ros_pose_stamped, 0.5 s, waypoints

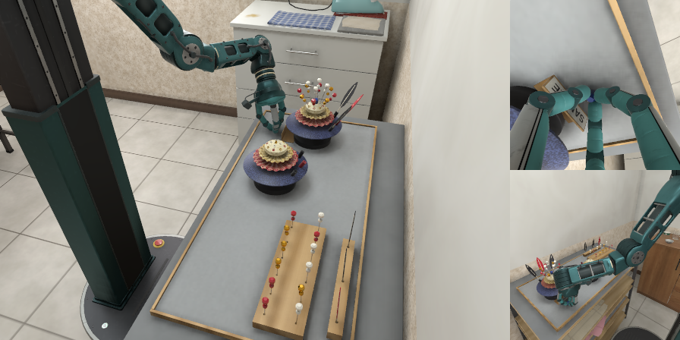R 383 313 28, 16 0 -99, -49 87 -8, 8, tips 0 -16 153, 7 4 152, -12 7 152. Base. Camera 638 -674 675, -24 74 -63, 95 30 -1
pose: {position: {x: 0.3835, y: 0.3128, z: 0.0284}, orientation: {x: -0.258, y: 0.963, z: -0.021, w: 0.077}}
gripper: {position: 0.0080}
thumb: {thumb_x: 0.0000, thumb_y: -0.0156, thumb_z: 0.1527}
index: {index_x: 0.0069, index_y: 0.0040, index_z: 0.1517}
middle: {middle_x: -0.0115, middle_y: 0.0066, middle_z: 0.1524}
base: {forward: 0.0000, left: 0.0000, turn_left: 0.000}

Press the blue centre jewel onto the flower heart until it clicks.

pose: {position: {x: 0.3811, y: 0.3127, z: 0.0280}, orientation: {x: -0.258, y: 0.963, z: -0.021, w: 0.073}}
gripper: {position: 0.0116}
thumb: {thumb_x: 0.0000, thumb_y: -0.0178, thumb_z: 0.1528}
index: {index_x: 0.0087, index_y: 0.0051, index_z: 0.1519}
middle: {middle_x: -0.0135, middle_y: 0.0079, middle_z: 0.1528}
base: {forward: -0.0001, left: 0.0000, turn_left: 0.000}
